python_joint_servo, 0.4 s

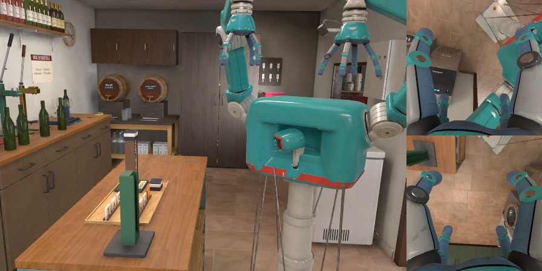R joints 152 31 -123 49 159 -109 -44, 407 -84 594, 1 0 -100, 14 99 0, 110, tips 0 -62 124, 62 0 124, 0 62 124, -62 0 124. L joints 135 64 -75 92 -40 115 -20, 298 194 570, 0 0 -100, 0 -100 0, 126, tips 0 73 123, 73 0 123, 0 -73 123, -73 0 123. Torso joints 566. Base. Camera 1268 393 574, -80 -56 -20, -57 82 2
right.servo_j([2.647, 0.539, -2.150, 0.863, 2.778, -1.898, -0.760])
right.gripper.move(0.110)
right.move_thumb(0.000, -0.062, 0.124)
right.move_index(0.062, 0.000, 0.124)
right.move_middle(0.000, 0.062, 0.124)
right.move_ring(-0.062, 0.000, 0.124)
left.servo_j([2.357, 1.123, -1.316, 1.608, -0.697, 2.014, -0.345])
left.gripper.move(0.126)
left.move_thumb(0.000, 0.073, 0.123)
left.move_index(0.073, 0.000, 0.123)
left.move_middle(0.000, -0.073, 0.123)
left.move_ring(-0.073, 0.000, 0.123)
torso.move(0.566)
base.move(0.000, 0.000, 0.000)

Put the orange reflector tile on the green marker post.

right.servo_j([2.635, 0.901, -2.046, 1.396, 2.593, -1.710, -0.135])
right.gripper.move(0.085)
right.move_thumb(0.000, -0.052, 0.123)
right.move_index(0.044, 0.000, 0.123)
right.move_middle(0.000, 0.044, 0.123)
right.move_ring(-0.044, 0.000, 0.123)
left.servo_j([2.357, 1.123, -1.316, 1.609, -0.697, 2.013, -0.344])
